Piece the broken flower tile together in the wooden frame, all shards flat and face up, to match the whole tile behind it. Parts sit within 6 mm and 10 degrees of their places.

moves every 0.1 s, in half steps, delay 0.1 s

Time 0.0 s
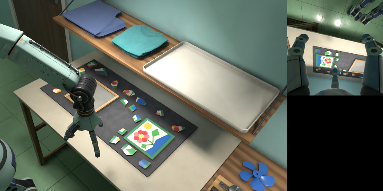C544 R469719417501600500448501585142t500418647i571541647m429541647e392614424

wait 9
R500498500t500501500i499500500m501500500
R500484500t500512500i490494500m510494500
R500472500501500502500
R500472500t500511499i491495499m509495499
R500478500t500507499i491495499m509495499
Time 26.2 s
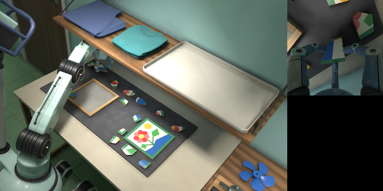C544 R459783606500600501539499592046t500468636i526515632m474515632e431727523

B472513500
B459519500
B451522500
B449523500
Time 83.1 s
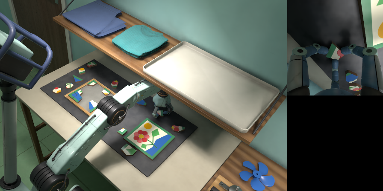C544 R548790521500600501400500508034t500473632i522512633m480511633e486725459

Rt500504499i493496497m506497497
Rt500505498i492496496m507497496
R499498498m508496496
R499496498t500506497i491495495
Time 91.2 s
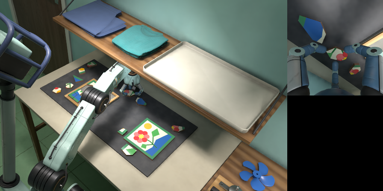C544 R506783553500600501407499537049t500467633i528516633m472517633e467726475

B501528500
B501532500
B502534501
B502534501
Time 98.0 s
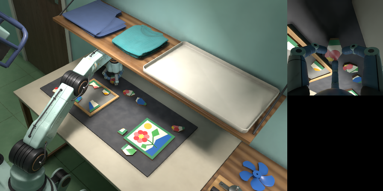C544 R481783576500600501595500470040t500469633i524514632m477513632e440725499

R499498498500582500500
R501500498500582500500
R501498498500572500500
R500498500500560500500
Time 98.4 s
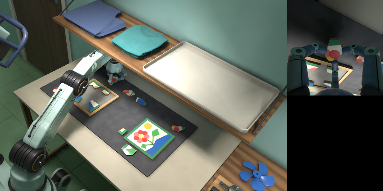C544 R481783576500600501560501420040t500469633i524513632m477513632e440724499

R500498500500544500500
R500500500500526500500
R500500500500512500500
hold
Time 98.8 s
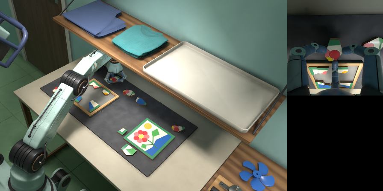C544 R481782576500600501529501404040t500469633i524513632m477513632e440724499

R500500500500502500500
hold
hold
B496500500
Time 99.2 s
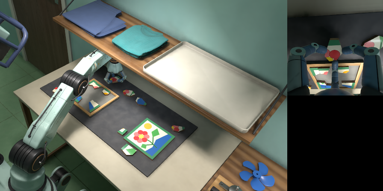C544 R481783576500600501527501404040t500469633i524513632m477513632e440724499

B484502500
B468504500
B455505500
B449506500
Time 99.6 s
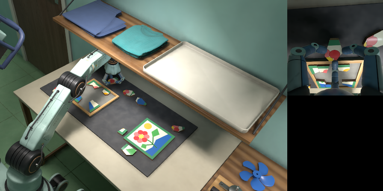C544 R476783572499600501527501404040t500469633i524513632m477513632e435724494

B450506500
B459505500
B473504500
B489502500
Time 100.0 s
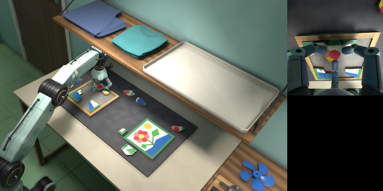C544 R460782557500600502527501404040t500469633i524513632m477513632e419724480

R502502501
hold
hold
hold
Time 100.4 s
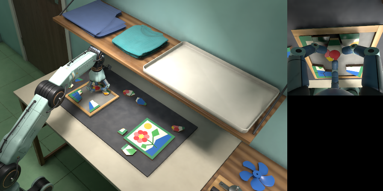C544 R458783556500600501527501404040t500469633i524513632m477513632e417724478

Ri491491494m508494495
hold
hold
R502504499500498500500
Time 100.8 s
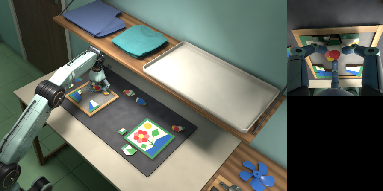C544 R458782555500600501527501404040t500469633i524513632m477512632e417724478

R504510499
R502514499
R500514500
R501510504
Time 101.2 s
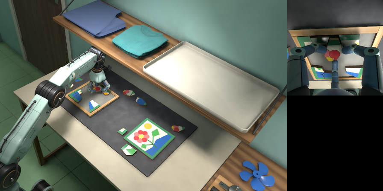C544 R459784555500600501528501404040t500469633i524513632m477512632e417724478

R504504505
hold
hold
hold
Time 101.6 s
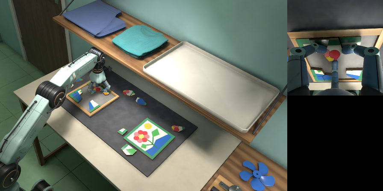C544 R459786556500600501528501404040t500469633i524513632m477512632e418725479

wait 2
R500498500t500504498i495495497m504497498
Rt500499500i499500500m501500500
R500496500t500498503i502501500m498501500
R500494500t500497504i503502500m497502500
R501488502
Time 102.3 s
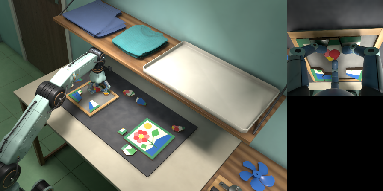C544 R459785556500600501528501404041t500468633i524513632m477513632e418725479

R499486504t500500499i504503502m495503502
R499490502500494500500
R500494500500488500500
R501498504500484500500i501501501m498502501
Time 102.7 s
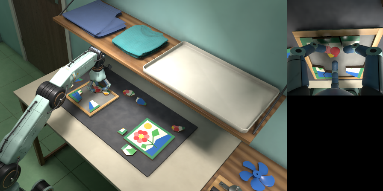C544 R459783557500600501529501404049t500466635i528516634m473515633e418726479

R500500508500482500500m499501501
R500500506500484500500
R501500504499490498500
hold
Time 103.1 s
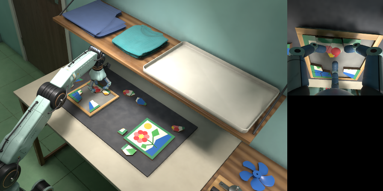C544 R459782558500600501541501409051t500467634i529517634m471517635e418729481

hold
hold
hold
B501503500
B502507500
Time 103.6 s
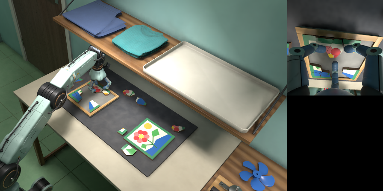C544 R459782558501600501542501409051t500467634i529517634m471517635e418729481

B504513500
B505518500
B505523500
B506527500
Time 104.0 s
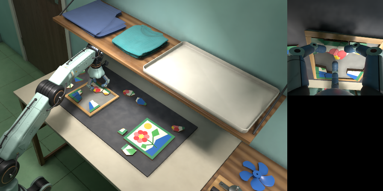C544 R456783563501600501542501409051t500467634i529517634m471517635e415729485

B507530500
B508532500
B509535500
R498500501 B509536500
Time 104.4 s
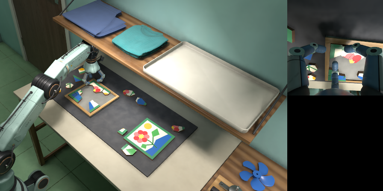C544 R448782574501600501542501409051t500467634i529517634m471517635e407729496

B509536500
B509536500
B508534500
B508532500
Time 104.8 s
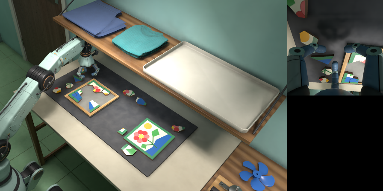C544 R438783588501600501542501409051t500467634i529517634m471517635e398729510

B507530500
B506527500
B505522500
B505517500
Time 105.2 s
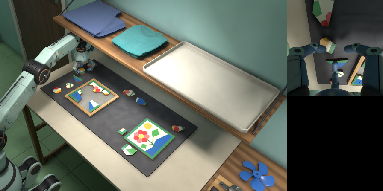C544 R430783598501600501542501409051t500467634i529517634m471517635e390729521

B504513501
B502508501
hold
hold
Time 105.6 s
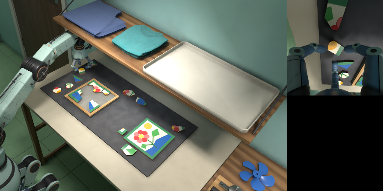C544 R427783603501600501542501409051t500467634i529517634m471517635e386729526

hold
hold
R501508502
R501516502
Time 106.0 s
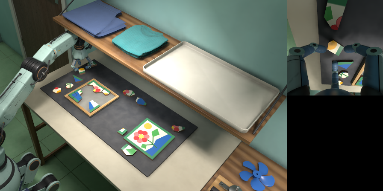C544 R428783603501600501542501409051t500467634i529517634m471517635e386729526

R499520502
R499522502
R501522502
R500520500
